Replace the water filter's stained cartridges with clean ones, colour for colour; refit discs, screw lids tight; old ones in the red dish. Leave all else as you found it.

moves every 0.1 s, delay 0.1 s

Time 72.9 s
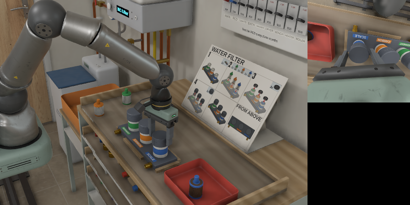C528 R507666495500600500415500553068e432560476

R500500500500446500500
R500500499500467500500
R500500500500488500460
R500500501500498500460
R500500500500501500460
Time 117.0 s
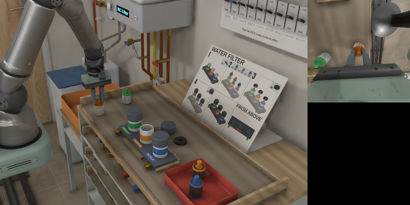C528 R443671572500600500414500449013e425548512

hold
R500498500
R501489500
R501477499e485492489
R505462495
R510451489
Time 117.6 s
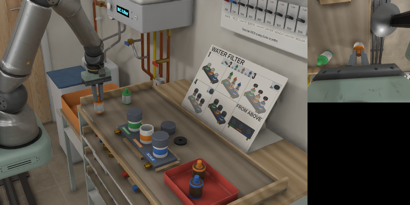C528 R444664571500600500414500449013e417544508

R518453480
R527463470e473493482
R535477462
R539489457
R540496457
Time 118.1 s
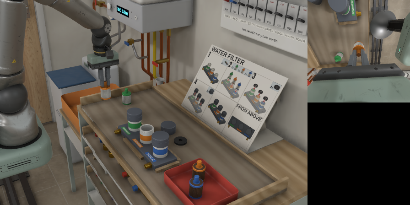C528 R460644554500600500414500449013e406541497

R540499457
R539500456
R540501456
R540501456
R539503457
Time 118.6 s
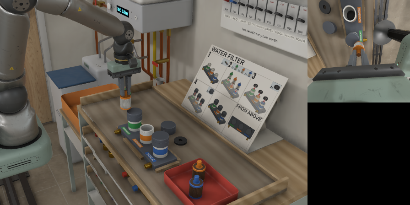C528 R480644533500600500414500449013e415547483

R536508460e520518476
R531513466
R520514479
R508511493
R502505499
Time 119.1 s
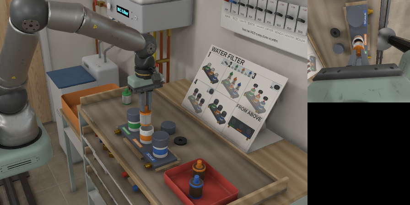C528 R495650516500600500414500449013e423555475

R500501500
hold
hold
hold
R499505501
R499510501
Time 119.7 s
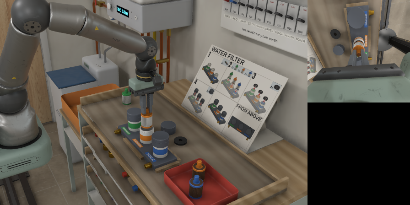C528 R495651516500600500414500449013e424555475

R500516500
R500521500
R500525500
R500526500
R500519500
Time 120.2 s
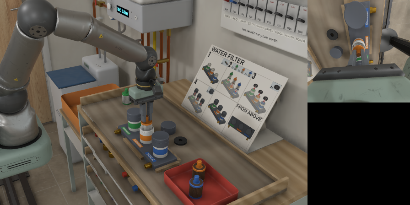C528 R495662516500600500414500449013e429559474

R500510500
R500504500
hold
hold
R500500500500500500519
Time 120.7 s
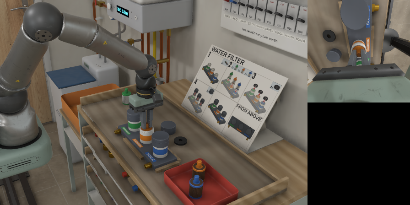C528 R495666516500600500414500449013e430560474

hold
hold
hold
R500499500
R500491500
R502483500
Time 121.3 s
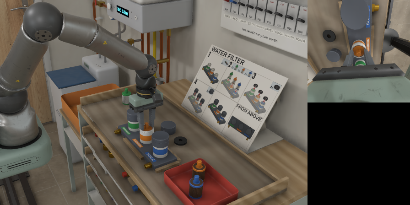C528 R495664516500600500414500449032e430559474

R514481502
R528484505500500500531e515511500
R543491507
R551499508
R550515509
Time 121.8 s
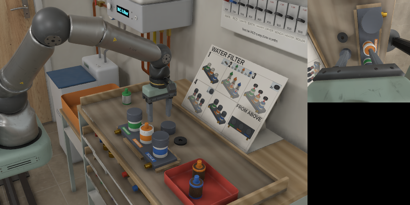C528 R512658518500600500414500449063e440566476

R542530508
R529541505
R516545502
R506534500e513519498
R502520501
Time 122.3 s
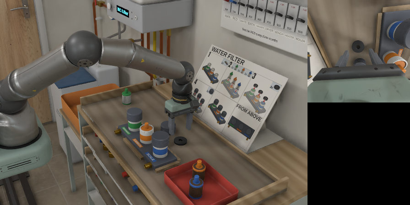C528 R526677521500600500414500449063e455582479

R500508500
hold
hold
R500500500
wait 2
R500508499
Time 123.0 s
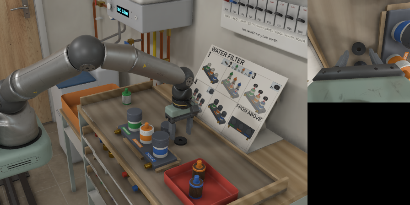C528 R526679521500600500414500449063e455583479

R501515499
R501514499
R500509500
hold
R500502500500500500460
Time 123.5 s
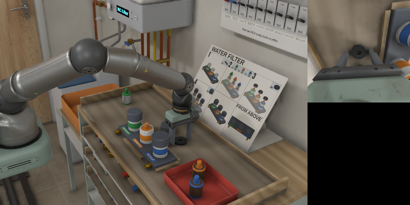C528 R526685521500600500414500449063e457585479

R500500500500500500460
R500500500500500500460
R500500500500500500490
R500498500500500500490
R499487500500500500490
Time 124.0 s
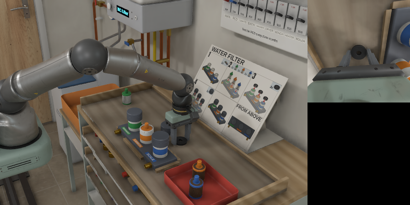C528 R526685521500600500414500449048e457585479

R498473500
R492457499
R483448497e475470495
R466455495
R452470492
